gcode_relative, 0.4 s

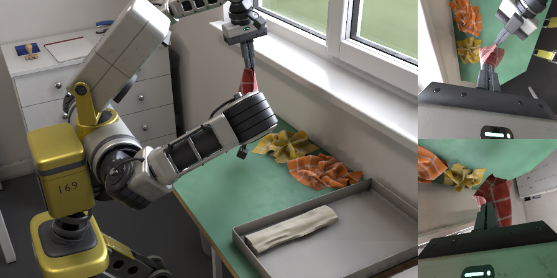R 478 11 182, 45 71 -54, -84 54 0, 2. L 496 53 359, 13 -5 -99, -98 17 -14, 2. Base. Camera -151 -1078 875, 35 79 -50, 90 -44 -5

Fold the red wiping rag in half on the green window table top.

T1 G91 G1 X-2.3 Y-0.5 Z5.1 A0.0 B0.0 C0.0 S0.0
T2 G91 G1 X-1.5 Y-0.7 Z5.5 A1.6 B-0.1 C-8.8 S0.0
